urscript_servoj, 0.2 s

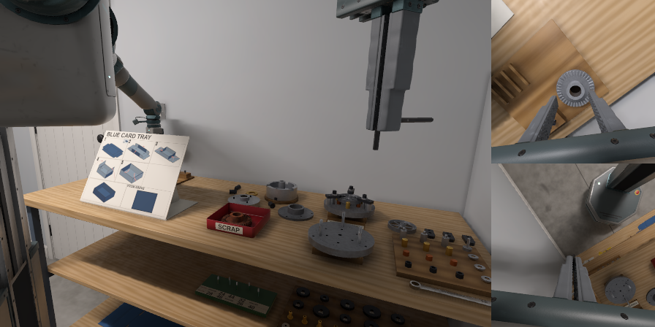R joints 114 71 -104 132 -78 92 -123, 426 -356 371, 0 0 -100, -6 100 0, 4. L joints 90 93 -133 55 119 -56 -34, 246 895 93, 0 -1 -100, -22 97 -1, 62. Torso joints 897. Base. Camera 167 -599 390, 35 91 -21, 93 -36 1
servoj([1.9971, 1.2355, -1.8195, 2.3010, -1.3653, 1.5973, -2.1553]) # right
rq_move(246) # right
servoj([1.5660, 1.6281, -2.3213, 0.9643, 2.0762, -0.9814, -0.6003]) # left
rq_move(132) # left
set_torso([0.897])
set_base([0.000, 0.000, 0.0000])

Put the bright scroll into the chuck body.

servoj([1.9979, 1.2371, -1.8192, 2.3031, -1.3648, 1.5981, -2.1547]) # right
rq_move(255) # right
servoj([1.4798, 1.5610, -2.4174, 0.9039, 2.2750, -0.8814, -0.6378]) # left
set_base([0.000, 0.000, -0.0002])
